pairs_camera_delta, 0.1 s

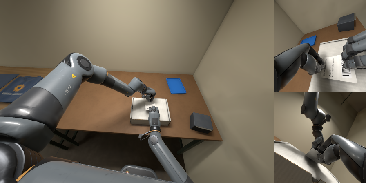R 98 131 707, 5 -29 96, 3 -96 -29, 0, tips 17 41 123, 24 53 124, 6 53 124, -13 53 120. L 105 69 778, 6 75 66, -88 35 -32, 0, tips 14 -38 122, 24 -47 124, 6 -44 69, -13 -41 62. Base. Head 9 49. Camera 746, 0 -66 -75

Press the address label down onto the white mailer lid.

R: position x=+0 y=+0 z=+0 thumb thumb_x=+2 thumb_y=+11 thumb_z=-4 index index_x=-1 index_y=-7 index_z=-3 middle middle_x=+0 middle_y=-5 middle_z=-3 ring ring_x=+0 ring_y=+0 ring_z=+0 | L: position x=+0 y=+4 z=+2 thumb thumb_x=+1 thumb_y=-2 thumb_z=-1 index index_x=+0 index_y=-2 index_z=+0 middle middle_x=+0 middle_y=+0 middle_z=+0 ring ring_x=+0 ring_y=+0 ring_z=+0 | base forward=+0 left=+0 turn_left=+0.0
